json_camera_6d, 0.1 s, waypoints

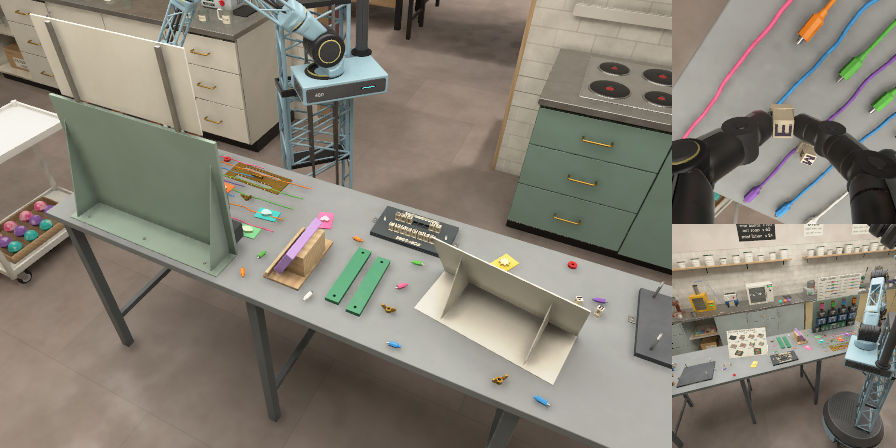R -656 -372 2075, 2 80 59, 19 58 -79, 12, tips 0 -20 176, 30 98 175, 0 15 178, -30 97 175. Base. Camera 1192, -1 -75 -66
{"arm": {"position": [-0.656, -0.372, 2.075], "rotation": [0.981, -0.130, 0.141, 0.191, 0.581, -0.791], "gripper": 0.012, "thumb": [0.000, -0.020, 0.176], "index": [0.030, 0.098, 0.175], "middle": [0.000, 0.015, 0.178], "ring": [-0.030, 0.097, 0.175]}, "base": [0.000, 0.000, 0.000]}

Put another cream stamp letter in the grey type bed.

{"arm": {"position": [-0.568, -0.352, 2.033], "rotation": [0.979, -0.144, 0.145, 0.202, 0.581, -0.788], "gripper": 0.000, "thumb": [0.000, -0.013, 0.173], "index": [0.030, 0.097, 0.176], "middle": [0.000, 0.005, 0.173], "ring": [-0.030, 0.095, 0.176]}, "base": [0.000, 0.000, 0.000]}
